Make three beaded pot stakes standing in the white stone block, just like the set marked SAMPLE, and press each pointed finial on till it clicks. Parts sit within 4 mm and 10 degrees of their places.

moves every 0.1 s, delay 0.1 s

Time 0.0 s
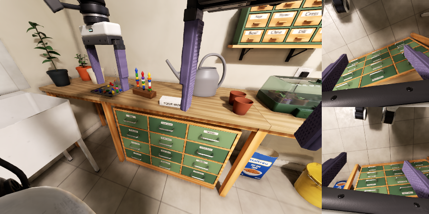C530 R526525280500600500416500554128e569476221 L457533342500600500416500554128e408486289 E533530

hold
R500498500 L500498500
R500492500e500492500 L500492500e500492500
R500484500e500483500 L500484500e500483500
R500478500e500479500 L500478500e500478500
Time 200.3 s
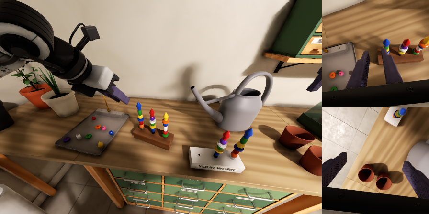C536 R605533298500600500476500597128e623499233 L462555338521579558594500466028e382534280 E506535

L446524524500488500500e480512473
L449529523500488501500e484510476
L453534525500488501500
L458538528501489500500
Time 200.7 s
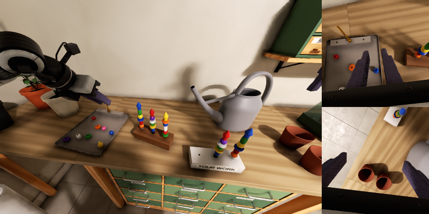C536 R605533298500600500476500597128e623499233 L438566349511579560598500483028e373539268 E506535

L466541532501490500500
L473542535500491500500
L484539535500494500500
L491533532501496501500
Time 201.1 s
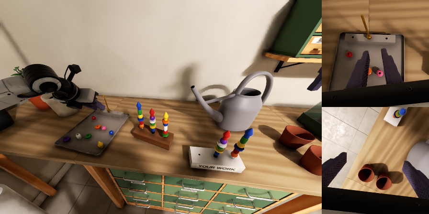C536 R605533298500600500476500597128e623499233 L422583363502579561600499498028e372544266 E506535

L497524523501497501500
L500515515501498500500
L502506508
hold
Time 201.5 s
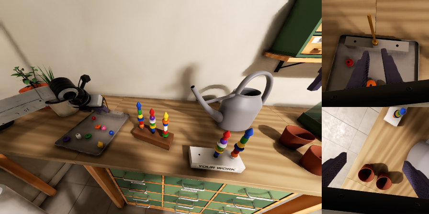C536 R605533298500600500476500597128e623499233 L419595373498579561600500503028e376548272 E506535

L501500500
hold
L500500501
L500502508
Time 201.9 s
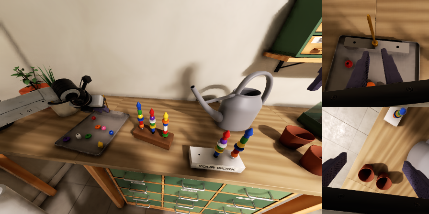C536 R605533298500600500476500597128e623499233 L419595374498579562600500503028e376548272 E506535

L501505516
L501509522
L500510524
L500510518
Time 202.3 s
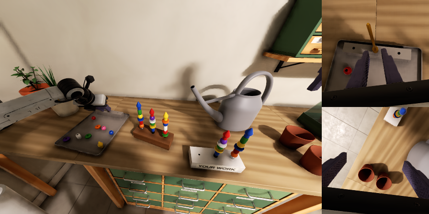C536 R605533298500600500476500597128e623499233 L419597380498579561600500503028e379549276 E506535

L500510510
L500507504
hold
hold
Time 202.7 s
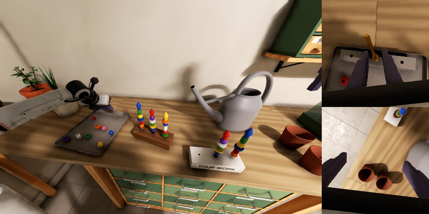C536 R605533298500600500476500597128e623499233 L420601385498579561600500503028e382551279 E506535

L500499500500500500472
hold
hold
hold
hold
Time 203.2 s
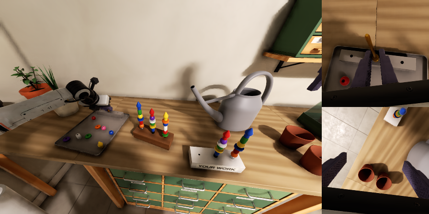C536 R605533298500600500476500597128e623499233 L420601385498579562600500503015e382551279 E506535

hold
L500499500
L500493500
L500486500
L500481499e499490500
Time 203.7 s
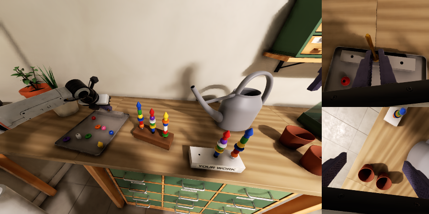C536 R605533298500600500476500597128e623499233 L420599385498579562600500503014e382550279 E506535

L500479499
L500474498
L500472496
L500476495
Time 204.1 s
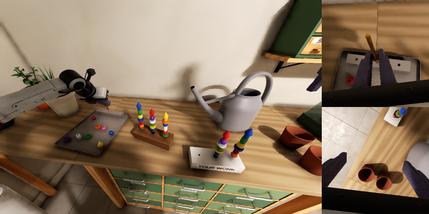C536 R605533298500600500476500597128e623499233 L420589385498579562600500503014e382547280 E506535

L500482496
L500491498
L500497500
hold
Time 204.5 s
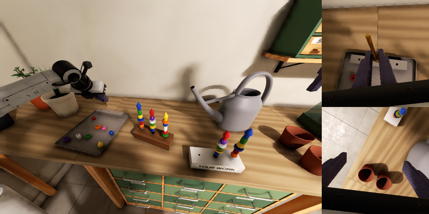C536 R605533298500600500476500597128e623499233 L420583383498579561600500503014e382545279 E506535

hold
L504494496500501500500
L510486492500503500500
L517475486500504500500
L524467481500506500500
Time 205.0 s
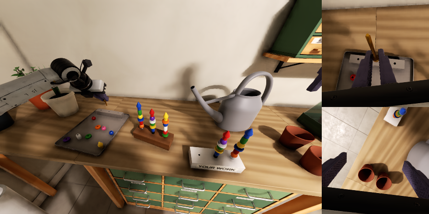C536 R605533298500600500476500597128e623499233 L422580382499579562600500501014e381544279 E506535

L529461477500507500500
L533458475500508500500
L536459472499509500500
L539463469499510500500e507483506
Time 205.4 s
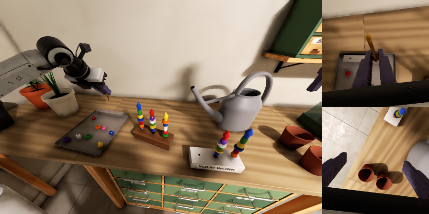C536 R605533298500600500476500597128e623499233 L434563372506578562600500491014e382539280 E506535

L542469467499509500500e509482507
L544475465500509500500
L547482463500510500500
L548487462499509500500
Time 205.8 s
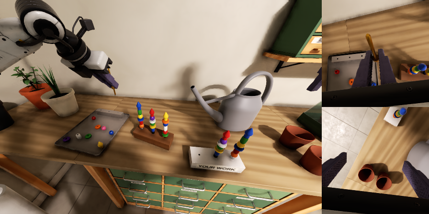C536 R606533298500600500476500597128e623499233 L452549357514578560597501477014e386531283 E506535

L548493462499509500500
L549499461499509499500
L548505461500509499500
L547510462500510500500
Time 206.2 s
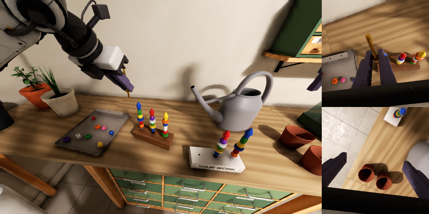C536 R605533298500600500476500597128e623499233 L473545340522579558593500464014e393527288 E506535

L546517463499510500500
L545525464499510500500e523501515
L542532466500511500500e521506514
L538537468500511499500e521509512
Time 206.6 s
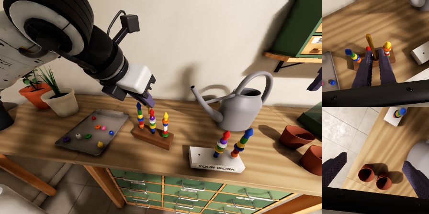C536 R605533298500600500476500597128e623499233 L494553324530579554587501451014e404526295 E506535

L535541471499510499500e521517513
L534544474499510500500e524522514
L536544480500511500500e527522512
L537542487500510499500e526524510
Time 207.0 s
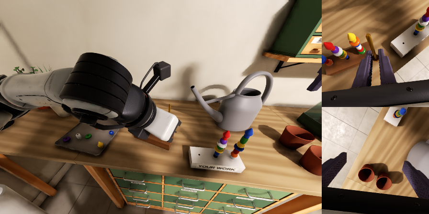C536 R605533298500600500476500597128e623499233 L510571311538579548578501438014e414533301 E506535

L536535501499507499500e523522508
L533525512500505500500
L524515515500503500500
L514507513500502499500
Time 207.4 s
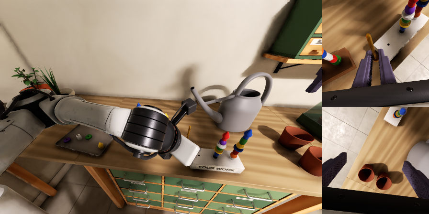C536 R605534298500600500476500597128e624500233 L526588310543579543570500429014e426542305 E506535

L506502508
hold
L500499501501500500500
hold
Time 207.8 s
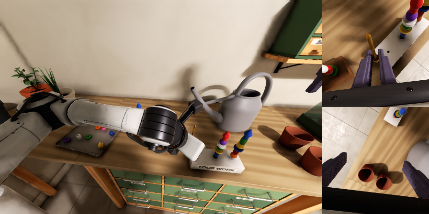C536 R605534298500600500476500597128e624500233 L530590313545579542569500428014e428544305 E506535

hold
L506501499
L512501498
L518502497
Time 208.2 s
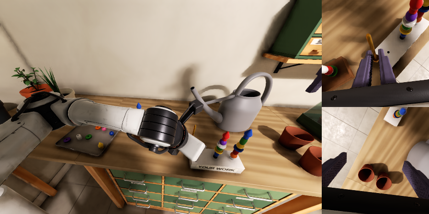C536 R605534298500600500476500597128e624500233 L531590313545579543569500428014e429544305 E506535

L521502497
L518502497
L513502497
L507503499
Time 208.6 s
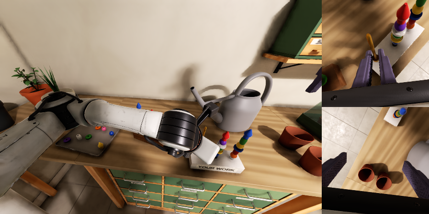C536 R605534298500600500476500597128e623500233 L539591312544579543569500428014e438544306 E506535

L502505500
L500506500
L499508500
L500509500
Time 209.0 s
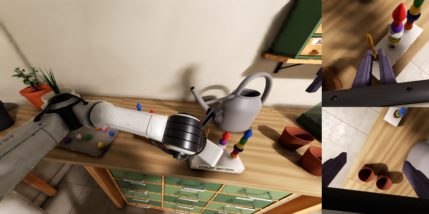C536 R605534298500600500476500597128e623500233 L541593312545579543569500428014e439546306 E506535

L500510500
L500511500
L500511500
L500510500
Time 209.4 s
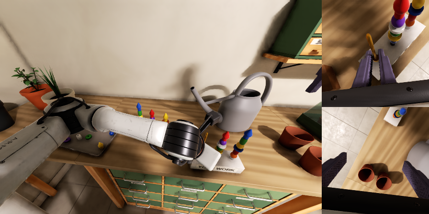C536 R605534298500600500476500597128e623500233 L541597312545579543569500428014e439548306 E506535

L500508500500500500514
hold
hold
L499500500
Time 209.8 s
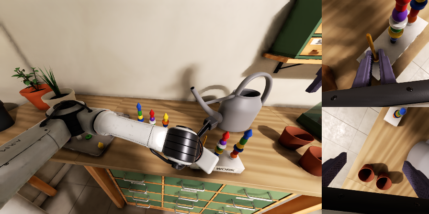C536 R605534298500600500476500597128e623500233 L541601312545579543569500428014e439550306 E506535

hold
hold
hold
L496494495
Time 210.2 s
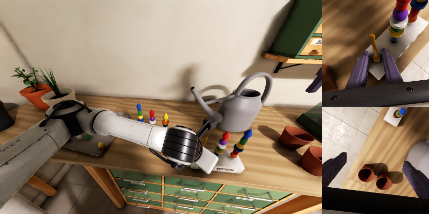C536 R605534298500600500476500597128e624500233 L540601312545579543569500428028e439550306 E506535

L490488490
L484481485
L479476483e488484500
L473470486499499501500e482478500
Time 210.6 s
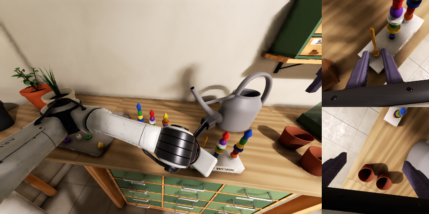C536 R605534298500600500476500597128e623500233 L536596308545579543569500428028e436548306 E506535

L468465493498498501500
L463461502498498502500
L460458510498497503511
L458458513498496503500
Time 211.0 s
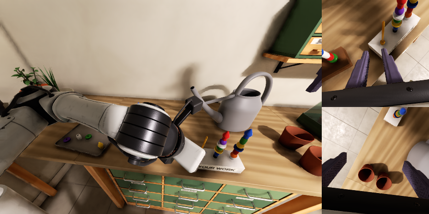C536 R605534298500600500476500597128e623500233 L523580304543580542571500429028e425538305 E506535

L456460514497496503500
L453464515497496503500
L450469516497496502500
L447476517497496502500
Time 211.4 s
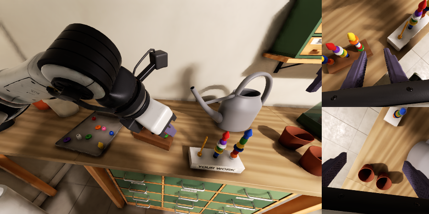C536 R605534298500600500476500597128e623500233 L503563310538583542574500433039e408531299 E506535

L444483519498496503500
L442490519498497503500e459505470
L441495518497497502500e462506467
L442501518497496502500
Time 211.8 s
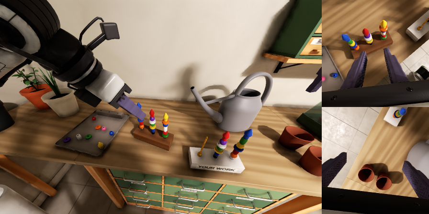C536 R605534298500600500476500597128e623500233 L479555318533585541578500437039e390532287 E506535

L442506519498496503500
L443512518498496503500
L445517517497496502500
L447524517497496502500
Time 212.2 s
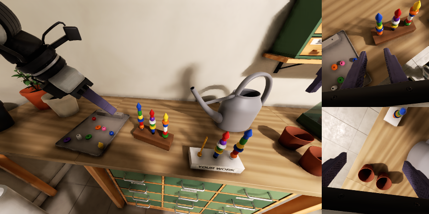C536 R605534298500600500476500597128e623500233 L453558326528588539581500441039e376537272 E506535

L450531516497496503500
L454537514498496503500
L458541513498496502500
L461545511498496502500
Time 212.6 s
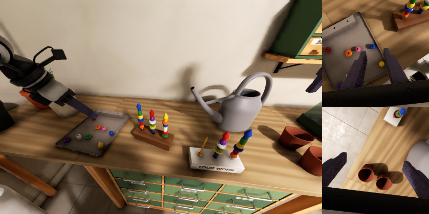C536 R605534298500600500476500597128e624500233 L431571333524590536584500446039e369541258 E506535

L463546511498496502500
L468541510498496502500
L473535508498497502500
L481525506499498501500
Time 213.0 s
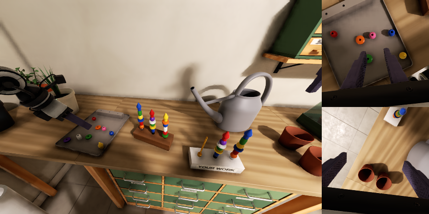C536 R605534298500600500476500597128e624500233 L415590338520592534587499451039e366543251 E506535

L488516503
L494507501500499501500
hold
hold
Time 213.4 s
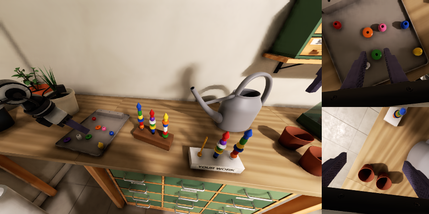C536 R605534298500600500476500597128e624500233 L409598339518593533588500452039e366544249 E506535

hold
L503508504
L505517507
L503523505
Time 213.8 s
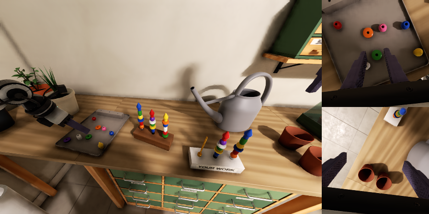C535 R605534298500600500476500597128e623500233 L409599340518593533588500453039e366544250 E506535

L501524502
L500520500
L500513500
L500506500
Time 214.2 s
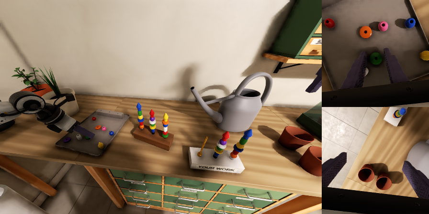C536 R605534298500600500476500597128e624500233 L410609341517593533588500453039e366546251 E506535

hold
hold
L500500500500500500461
hold
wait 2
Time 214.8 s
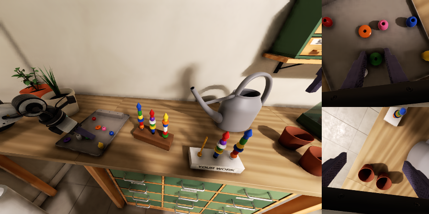C536 R605534298500600500476500597128e623500233 L410611341518593533588500453039e366546251 E506535

hold
hold
L500498500
L500491500
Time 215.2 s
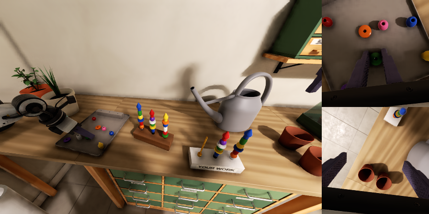C536 R605534298500600500476500597128e623500233 L410611341517593533588500453027e366546251 E506535

L500481500
L499471498
L498466496
L498470496
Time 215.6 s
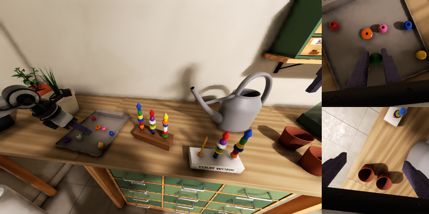C536 R605534298500600500476500597128e623500233 L410601341517593533588500453027e366545251 E506535

L499479496
L499490498
hold
hold
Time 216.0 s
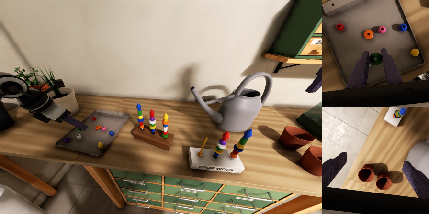C536 R605534298500600500476500597128e623500233 L409593339517593533588500453027e366544250 E506535

L506494499
L512486497500501500500
L520477495500502500500e502496509
L527470493500503500500e503495514
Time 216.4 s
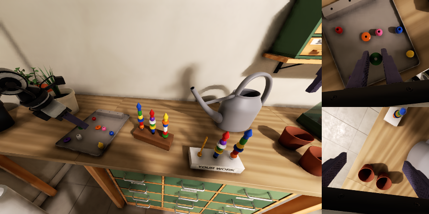C536 R605534298500600500476500597128e623500233 L413589339518593533588500452027e366544251 E506535

L534463491500503500500e506496520
L538460490499503500500e511495527
L542460489499504500500e514492530
L545463488500504500500
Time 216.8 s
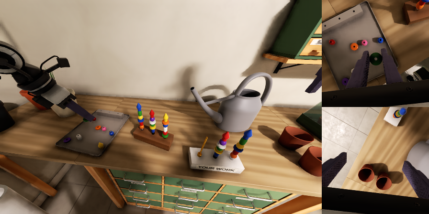C536 R605535298500600500476500597128e624500233 L428573335519593532585500448027e369542260 E506535

L548468487500504500500
L550473487499504499500
L553479487499504499500
L555484486500504500500e531484533
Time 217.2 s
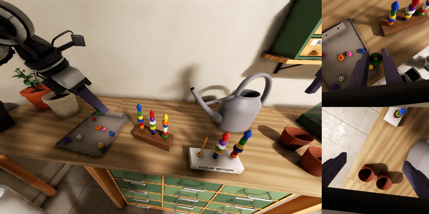C536 R605535298500600500476500597128e624500233 L450560329521593531582500443027e378538275 E506535

L557490485500504500500e532484530
L557494485500504499500
L557499485500504499500
L557502485500504499500
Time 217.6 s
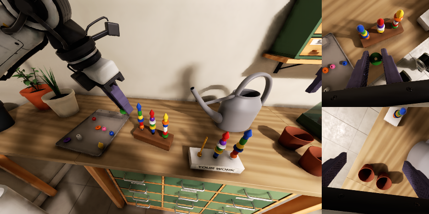C536 R605534298500600500476500597128e624500233 L475555322523593529579501438027e393530289 E506535

L558505485500504499500
L557507486500504499500
L556511485500504499500
L556513485500504499500
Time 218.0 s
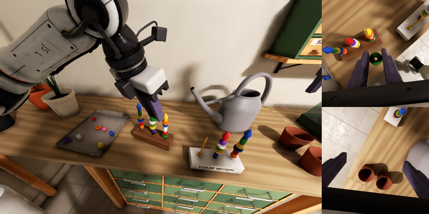C536 R605535298500600500476500597128e624500233 L500558316524593528575500434027e413526300 E506535

L556515485500504499500
L553517486501504499500
L547517488501503499500
L539515490500503499500
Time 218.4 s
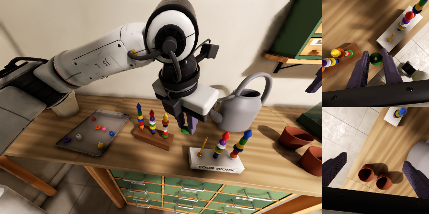C536 R605535298500600500476500597128e623500233 L524565309526593527571501430027e434526304 E506535

L528511493
L517507496500501499500
L508503499
hold
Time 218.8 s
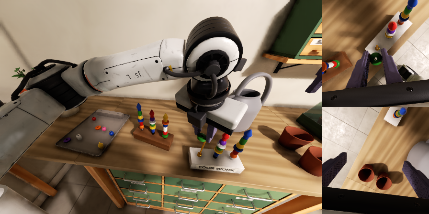C536 R605535298500600500476500597128e623500233 L535569306527593526569500428027e446527305 E506535

hold
hold
L506501504
L512501509
L514502510
